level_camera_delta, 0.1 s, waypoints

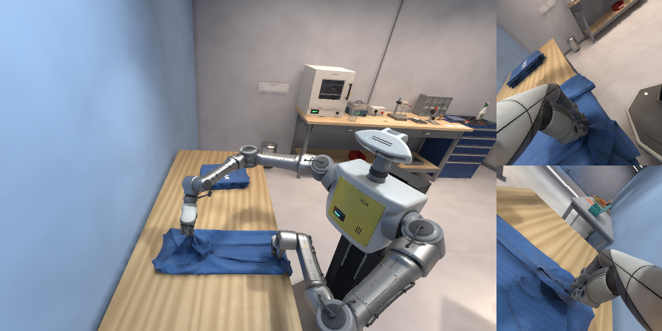R -216 820 752, -12 99 -1, 7 0 -100, 0, tips 17 44 135, 26 56 136, 7 53 137, -11 51 131. L 219 933 739, 0 100 -8, 6 -8 -99, 0, tips 17 -42 135, 26 -53 135, 4 -51 135, -11 -50 131. Base. Camera 963, 4 50 86, 100 -7 0

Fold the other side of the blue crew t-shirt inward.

R498519522499500502500t502516494i497489496m500493497r500500500 L500500500501500500500t505466484i493519490m502509495r500500500 B500499500
